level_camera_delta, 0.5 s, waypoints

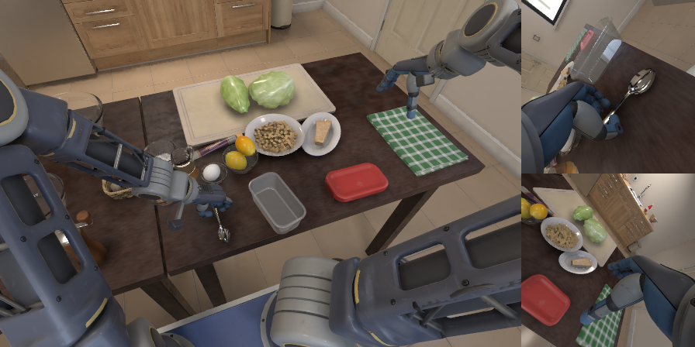R 290 380 500, 0 100 0, -34 0 94, 81, tips 13 -10 103, 18 89 104, 3 90 105, -11 90 102. L -117 648 378, 0 100 0, -92 0 -40, 9, tips 14 -24 90, 15 -55 91, 5 -37 62, -8 -34 55. Camera 1435, 0 79 62, 100 0 0

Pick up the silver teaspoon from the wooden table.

R500500500500500500500 L503507504500502500499t500500500i500499500m500500499r500500500
